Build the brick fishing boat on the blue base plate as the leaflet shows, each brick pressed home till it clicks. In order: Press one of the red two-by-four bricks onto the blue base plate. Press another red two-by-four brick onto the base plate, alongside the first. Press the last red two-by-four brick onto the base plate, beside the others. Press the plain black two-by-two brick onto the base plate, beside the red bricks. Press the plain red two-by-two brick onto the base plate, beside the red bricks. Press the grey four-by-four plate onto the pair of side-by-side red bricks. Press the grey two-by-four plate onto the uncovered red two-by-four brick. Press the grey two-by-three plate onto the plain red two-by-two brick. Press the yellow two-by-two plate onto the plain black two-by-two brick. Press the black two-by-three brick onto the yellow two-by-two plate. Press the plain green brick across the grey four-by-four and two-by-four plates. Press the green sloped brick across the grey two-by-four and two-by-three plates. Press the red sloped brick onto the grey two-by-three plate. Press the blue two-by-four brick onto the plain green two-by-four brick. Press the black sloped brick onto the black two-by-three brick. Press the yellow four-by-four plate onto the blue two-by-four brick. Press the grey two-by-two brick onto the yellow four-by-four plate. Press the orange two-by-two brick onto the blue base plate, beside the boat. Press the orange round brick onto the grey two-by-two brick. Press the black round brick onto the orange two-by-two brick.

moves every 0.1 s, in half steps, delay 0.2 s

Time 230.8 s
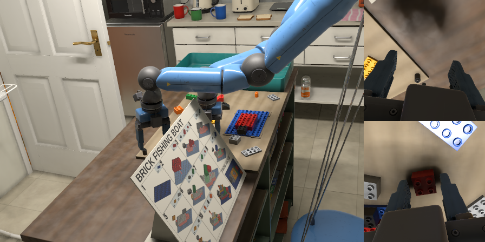C528 R505694576500600500401500516046e577618606 L457675542490600501409491460077e542615532

hold
R501500498500500500467
hold
R500496500
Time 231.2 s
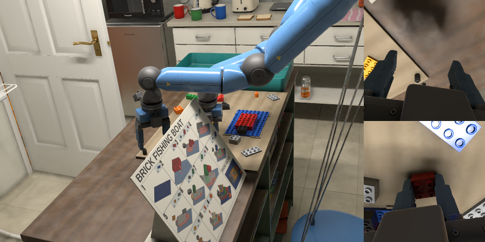C528 R505695576500600500401500516031e577618606 L457675542490600501409491460077e542615532

R504480505500502500500
R514464512
R539462534500506500500
R562464554500510500500
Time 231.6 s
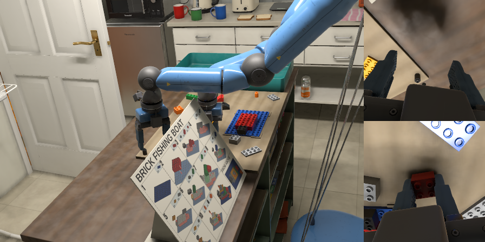C528 R505692577500600500401500517031e579621607 L457675542490600501409491460077e542615532

R581472571500512500500
R591480581500514500500
R596484585501514498500
R597486583501514498500
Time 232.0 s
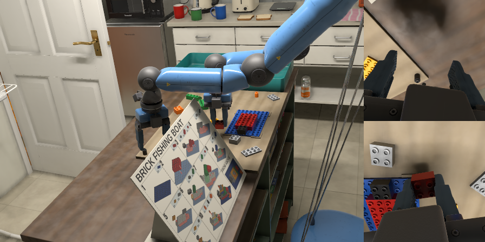C528 R519685589499600499403499524031e598634617 L457675542490600501409491460077e542615532

R592492579501514498500
R587500576501512498500
R564516555503508499500
R535530532503506499500
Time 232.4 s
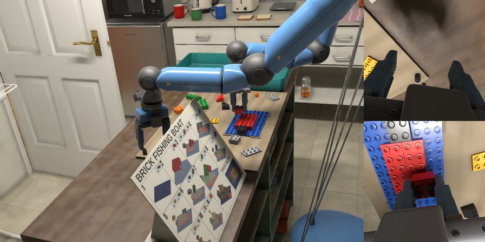C528 R540682607499600499406500534031e619640626 L457675542490600501409491460077e542615532

R513524514
R504510502
hold
hold
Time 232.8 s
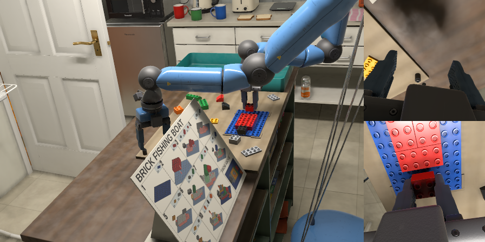C528 R547687614500600500407500538031e624641627 L457675542490600501409491460077e542615532

hold
hold
hold
R501510503498500499500
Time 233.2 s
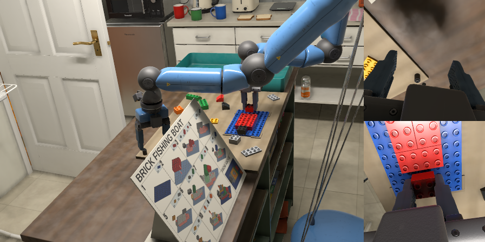C528 R547687614500600500407500538031e624641627 L457675542490600501409491460077e542615532

R501520503497500501500
R501522498
R499518497
R501510498
